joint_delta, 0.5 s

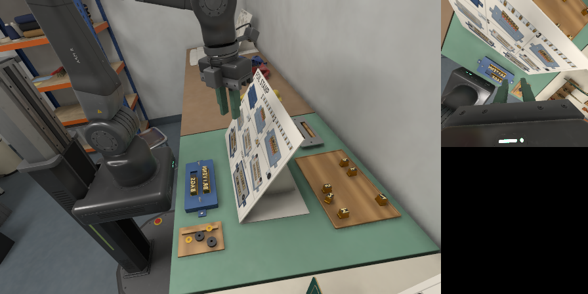R joints 9 10 96 0 74 -50, 402 -120 285, 0 0 -100, 65 -76 0, 26. Torso joints 444. Base. Camera 370 -568 541, -1 78 -62, 98 -10 -14

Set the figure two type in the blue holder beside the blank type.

R540662222500616811500 B500500500
